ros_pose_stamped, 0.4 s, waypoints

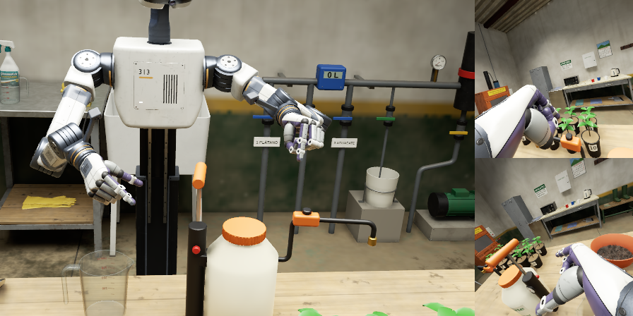R 726 -58 335, 13 86 -49, 99 -11 5, 72, tips 15 -12 123, 16 105 124, 6 44 74, -10 40 67, -21 39 60. L 735 322 428, 72 -11 -68, -65 -44 -62, 0, tips 21 -44 81, 17 -48 125, 6 -43 74, -10 -40 67, -22 -38 59. Camera 1974 -15 904, -92 14 -36, 13 99 6
right_pose: {position: {x: 0.7261, y: -0.0583, z: 0.3352}, orientation: {x: -0.636, y: -0.584, z: -0.391, w: 0.319}}
right_gripper: {position: 0.0718}
right_thumb: {thumb_x: 0.0151, thumb_y: -0.0123, thumb_z: 0.1230}
right_index: {index_x: 0.0155, index_y: 0.1055, index_z: 0.1238}
right_middle: {middle_x: 0.0059, middle_y: 0.0436, middle_z: 0.0742}
right_ring: {ring_x: -0.0102, ring_y: 0.0404, ring_z: 0.0668}
right_little: {little_x: -0.0209, little_y: 0.0386, little_z: 0.0601}
left_pose: {position: {x: 0.7348, y: 0.3220, z: 0.4282}, orientation: {x: -0.767, y: 0.504, z: -0.361, w: 0.166}}
left_gripper: {position: 0.0000}
left_thumb: {thumb_x: 0.0210, thumb_y: -0.0442, thumb_z: 0.0808}
left_index: {index_x: 0.0172, index_y: -0.0479, index_z: 0.1246}
left_middle: {middle_x: 0.0057, middle_y: -0.0432, middle_z: 0.0739}
left_ring: {ring_x: -0.0102, ring_y: -0.0402, ring_z: 0.0665}
left_little: {little_x: -0.0222, little_y: -0.0384, little_z: 0.0594}

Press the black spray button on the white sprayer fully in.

right_pose: {position: {x: 0.7556, y: 0.0000, z: 0.2955}, orientation: {x: -0.676, y: -0.573, z: -0.333, w: 0.323}}
right_gripper: {position: 0.0719}
right_thumb: {thumb_x: 0.0149, thumb_y: -0.0120, thumb_z: 0.1231}
right_index: {index_x: 0.0155, index_y: 0.1056, index_z: 0.1240}
right_middle: {middle_x: 0.0059, middle_y: 0.0436, middle_z: 0.0741}
right_ring: {ring_x: -0.0102, ring_y: 0.0405, ring_z: 0.0662}
right_little: {little_x: -0.0212, little_y: 0.0384, little_z: 0.0602}
left_pose: {position: {x: 0.7741, y: 0.3309, z: 0.3845}, orientation: {x: -0.713, y: 0.599, z: -0.252, w: 0.265}}
left_index: {index_x: 0.0168, index_y: -0.0477, index_z: 0.1246}
left_middle: {middle_x: 0.0061, middle_y: -0.0432, middle_z: 0.0746}
left_ring: {ring_x: -0.0101, ring_y: -0.0400, ring_z: 0.0670}
left_little: {little_x: -0.0221, little_y: -0.0384, little_z: 0.0593}
